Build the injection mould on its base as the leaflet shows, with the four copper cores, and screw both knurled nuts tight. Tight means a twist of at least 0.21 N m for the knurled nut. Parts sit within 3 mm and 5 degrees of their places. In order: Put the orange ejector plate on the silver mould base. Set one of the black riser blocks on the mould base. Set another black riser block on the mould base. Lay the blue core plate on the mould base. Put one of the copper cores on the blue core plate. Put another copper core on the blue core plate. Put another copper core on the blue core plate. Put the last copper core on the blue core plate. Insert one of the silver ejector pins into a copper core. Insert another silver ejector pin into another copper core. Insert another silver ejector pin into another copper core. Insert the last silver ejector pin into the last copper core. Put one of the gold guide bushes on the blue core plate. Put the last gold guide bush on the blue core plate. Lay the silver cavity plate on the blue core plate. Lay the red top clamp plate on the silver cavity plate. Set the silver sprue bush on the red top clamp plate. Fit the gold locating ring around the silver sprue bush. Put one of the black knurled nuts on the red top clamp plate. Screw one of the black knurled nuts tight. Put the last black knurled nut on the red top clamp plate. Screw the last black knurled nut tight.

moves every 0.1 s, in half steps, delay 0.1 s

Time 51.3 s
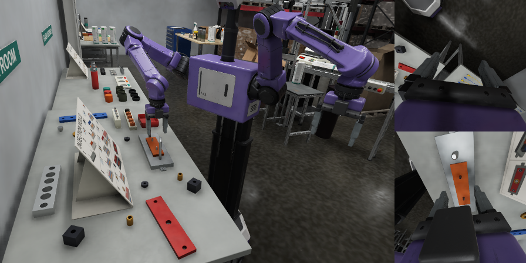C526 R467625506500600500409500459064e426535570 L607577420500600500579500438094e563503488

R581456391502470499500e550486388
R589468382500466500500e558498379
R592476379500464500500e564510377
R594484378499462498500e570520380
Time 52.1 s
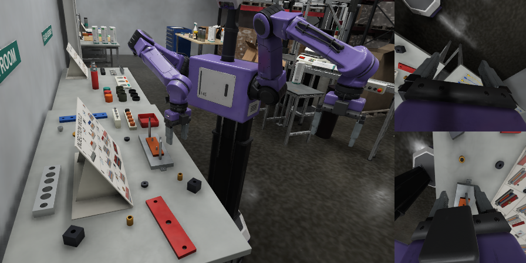C526 R491618473500600501428501431064e443536539 L607577419500600500579500438094e563503488

R589524382497468500500
R583536390497472500500
R567550411497478500500
R547562435497484500500
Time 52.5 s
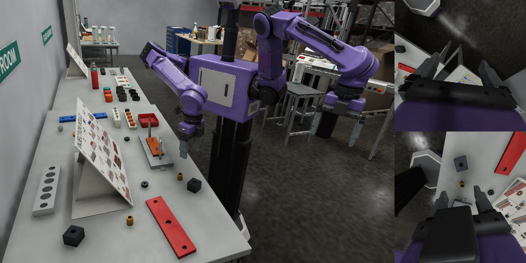C526 R505622455500600502441501420064e458545524 L607577419500600500579500438094e563503488

R527574460497490500500
R512582480e519556482
R502576493
R499564498
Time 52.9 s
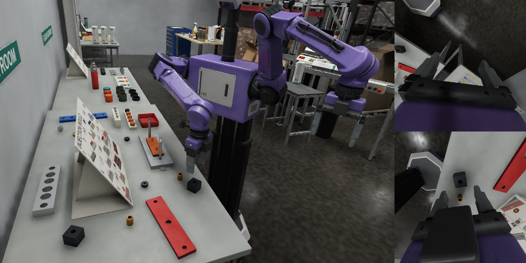C526 R510634448500600501445501416064e467557517 L607577419500600500579500438094e563503488

R499546498
R499532498
R499522498
R498514501
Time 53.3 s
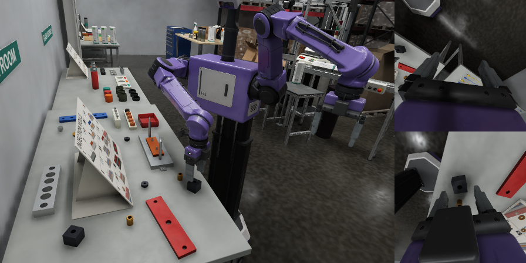C526 R510640448500600500445500416064e468560516 L607577419500600500579500438094e563503488

R498508501
hold
hold
hold
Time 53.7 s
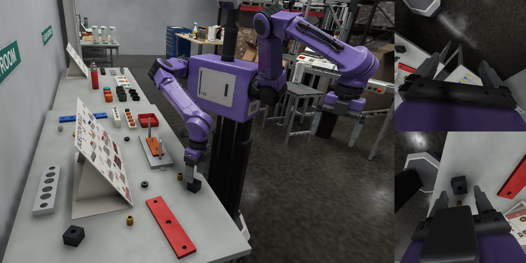C526 R510641448500600500445500416064e468560516 L607577419500600500579500438094e563503488

R503512500500500500494
R503526500
R504534502
R503536500
R501530502
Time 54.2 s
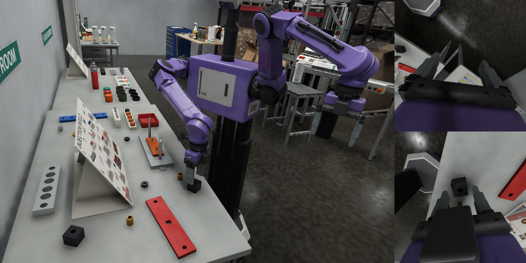C526 R510645448500600500445500416058e469562516 L607577419500600500579500438094e563503488

R500524500
R500518500
R500514500
hold
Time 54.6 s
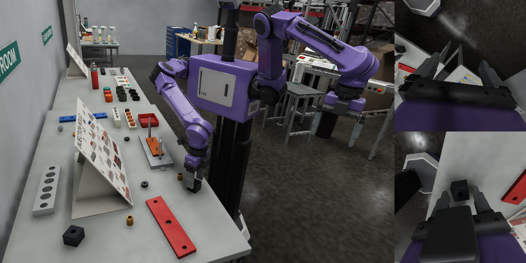C526 R510648448500600500445500416058e469564516 L607577419500600500579500438094e563503488

hold
hold
hold
R498500501500500500460
R498500501500500500460
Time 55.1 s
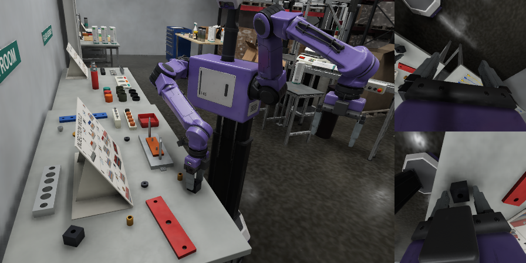C526 R510649448500600500445500416058e469565516 L607577419500600500579500438094e563503488

R500500500500500500460
R500500500500500500490
R500500500500500500490
R500500500500500500490
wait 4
R500482503
R497462505500504500500e485478507
R484434518500508500500e463456518
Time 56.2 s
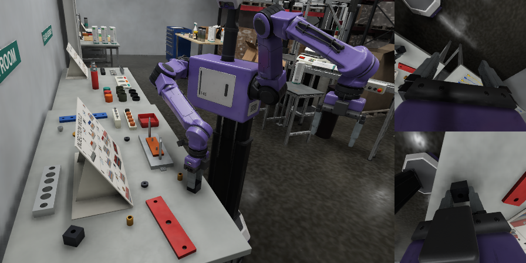C526 R510648448500600500445500416039e469563516 L607577419500600500579500438094e563503488

R468412534500516500500
R452398552500524500500
R438394567500530500500
R430396579500536500500
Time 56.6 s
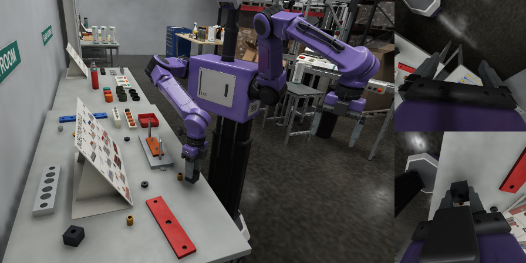C526 R506636453500600499439500421039e460552521 L607577419500600500579500438094e564503488

R425402585502540499500e420406582
R422408591502542499500e422414591
R417412594502544499500e425424598
R414418597503544500500e432428606
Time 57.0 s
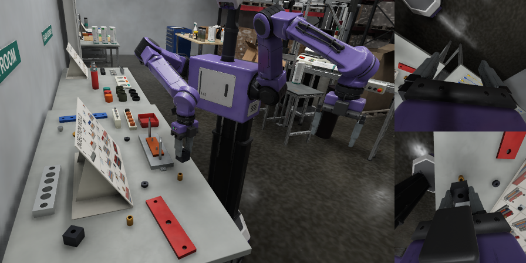C526 R494621466500600499424499435039e448538534 L607577419500600500579500438094e564503488

R411426600503542500500e438436613
R411438600503538500500e441448617
R414454597502534499500e445462616
R428478583502526499500e454480595
